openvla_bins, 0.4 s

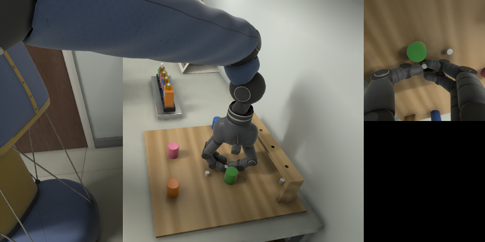R 127 132 679, -6 78 62, -97 -19 14, 3, tips 0 -15 158, 15 13 160, -15 9 159. Base. Camera 531, 5 -78 -62

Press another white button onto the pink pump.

120 92 124 127 125 124 0 128 128 128 128 127 128 128 127 128 128 128 128
